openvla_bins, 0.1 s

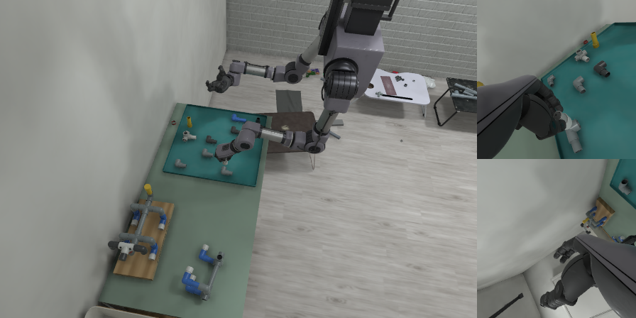R -112 -395 1524, -3 -14 -99, -65 76 -9, 72, tips 15 3 125, 24 90 125, 5 90 125, -11 40 66, -27 38 59. L -71 -5 1601, -3 56 83, 98 16 -7, 13, tips 15 -29 124, 21 -57 125, 5 -57 125, -12 -43 55, -28 -40 51. Base. Camera 1428, 3 -57 -82

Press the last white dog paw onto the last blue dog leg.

129 129 132 137 129 139 165 128 131 128 128 128 128 128 128 128 128 128 128 128 128 128 127 119 134 140 129 128 0 128 128 128 128 128 128 128 128 128 128 128 128 128 128 128 128 128 128
